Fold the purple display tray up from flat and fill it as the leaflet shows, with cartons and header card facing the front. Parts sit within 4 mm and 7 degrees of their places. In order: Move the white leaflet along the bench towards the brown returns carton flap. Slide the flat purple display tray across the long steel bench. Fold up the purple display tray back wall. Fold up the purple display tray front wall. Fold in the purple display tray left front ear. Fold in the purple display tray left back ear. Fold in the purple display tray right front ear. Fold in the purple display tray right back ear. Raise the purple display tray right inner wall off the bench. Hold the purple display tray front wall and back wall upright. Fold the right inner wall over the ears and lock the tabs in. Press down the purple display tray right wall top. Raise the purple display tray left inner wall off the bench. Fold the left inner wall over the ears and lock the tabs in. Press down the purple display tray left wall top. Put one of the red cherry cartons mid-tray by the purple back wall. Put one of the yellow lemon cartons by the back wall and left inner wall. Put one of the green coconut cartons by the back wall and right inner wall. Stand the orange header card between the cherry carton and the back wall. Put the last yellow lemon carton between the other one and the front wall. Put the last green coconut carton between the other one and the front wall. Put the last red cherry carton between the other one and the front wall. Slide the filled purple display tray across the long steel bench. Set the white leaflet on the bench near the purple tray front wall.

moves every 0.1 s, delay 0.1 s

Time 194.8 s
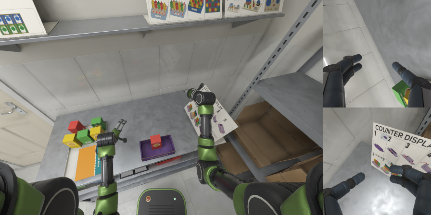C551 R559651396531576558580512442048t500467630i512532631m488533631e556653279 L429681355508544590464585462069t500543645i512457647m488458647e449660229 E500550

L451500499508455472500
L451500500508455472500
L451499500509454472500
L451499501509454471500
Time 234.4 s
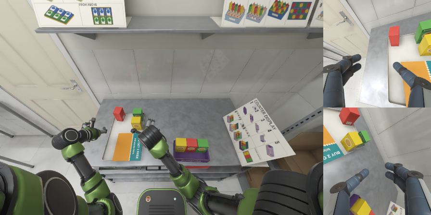C551 R481653340497552585532420550036t500473646i512526647m488525647e542659255 L395663343468564570591541504072t500545645i512456647m488456647e445661244 E500550

R500499499500499500500 L420489505500486501500
R501499499 L420488505500486501500
L420489504500487500500
L420488504499488499500
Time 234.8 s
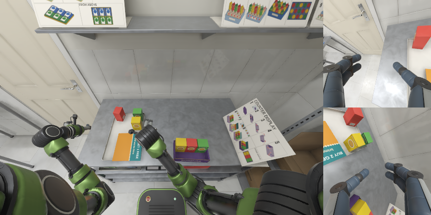C550 R479653340496553585530420552036t500473646i512526647m488525647e541659256 L369660345457563564589542518072t500545645i512456647m488456647e433659255 E500550

L420488504498489498500
L420488504498490498500
L422489503497491497500
L431490503497492497500
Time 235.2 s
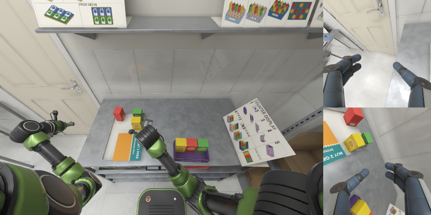C551 R479653340496553585530420552036t500473646i512526647m488525647e542659256 L344657346451565558587541528072t500545645i512456647m488456647e417653264 E500550

L443491502497494497500
L463493501498496498500
hold
hold
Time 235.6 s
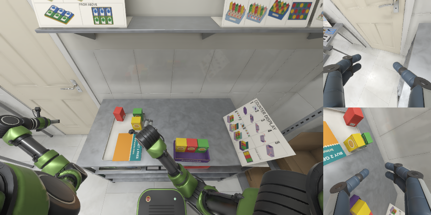C551 R479653340496553585530420552036t500473646i512526647m488525647e542659256 L324654347449569552586538533072t500545645i512456647m488456647e403645270 E500550

hold
hold
hold
hold
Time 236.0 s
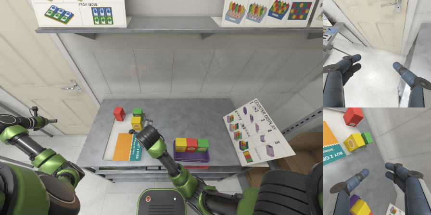C551 R479653340496553585530420552036t500473646i512526647m488525647e542659256 L322654347449569551586538534072t500545645i512456647m488456647e402644271 E500550

hold
R502500499 L503499499
hold
hold
R502499499
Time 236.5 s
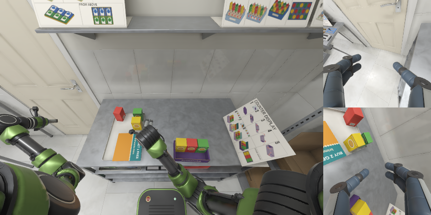C551 R480654340496553585530420552036t500473646i512526647m488525647e542659256 L322654347449569551586538534072t500545645i512456647m488456647e402645270 E500550

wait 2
R501500499 L501500499
R501505499e499505501 L501504499e499504501
R501512499e499512501 L501511499e499511501
R501520499e499520501 L501519499e499520501
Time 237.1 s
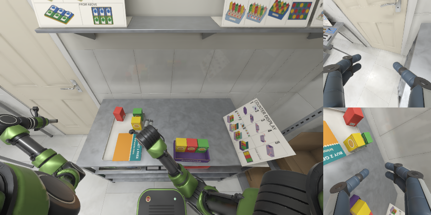C550 R480654340496553585530420552036t500473646i512526647m488525647e542658256 L322654347449569551586538534072t500545645i512456647m488456647e402644270 E500550

R501527499e500526500 L501526499e500525500
R501533499e502528498 L501533499e501529499
R501533499e502529498 L501533499e501529499
R501531498e501528499 L501530498e500528500
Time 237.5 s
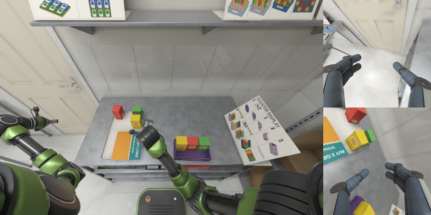C551 R480655340496553585530420552036t500473646i512526647m488525647e542658255 L322656347449569551586538534072t500545645i512456647m488456647e402644270 E500550

R502527498e499528501 L501525498e499527500
R502526498e499528501 L502525498e499527501
R501526499e499528501 L502526499e499527501
R501527499e499528501 L501527499e499527501
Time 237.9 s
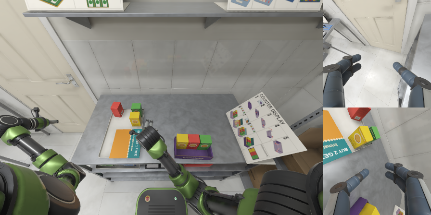C551 R480655340496553585530420552036t500473646i512526647m488525647e543658255 L322656347449569551586538534072t500545645i512456647m488456647e402644270 E500550

R501527499e499528501 L501527499e499527501
R501527499e499528501 L501526499e499527501
R501527499e499528501 L501526499e499527501
R501528499e499528501 L501527499e499527501
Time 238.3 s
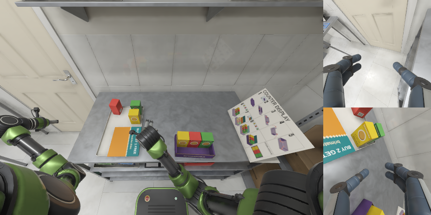C551 R480655340496553585530420552036t500473646i512526647m488525647e543658255 L322656347449569551586538534072t500545645i512456647m488456647e402644270 E500550

R501527499e499528501 L501526499e499527501
R501526499e499528501 L501525499e499527501
R501522499e497527503 L501521499e498526502
R501516499e496522503 L501515499e497521502
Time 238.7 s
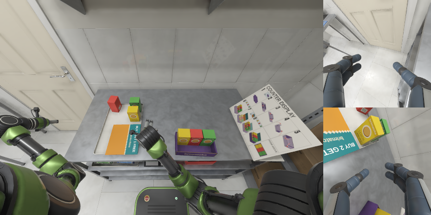C551 R480655340496553585530420552036t500473646i512526647m488525647e543658255 L322656347449569551586538534072t500545645i512456647m488456647e402644270 E500550

L501508499
hold
hold
hold
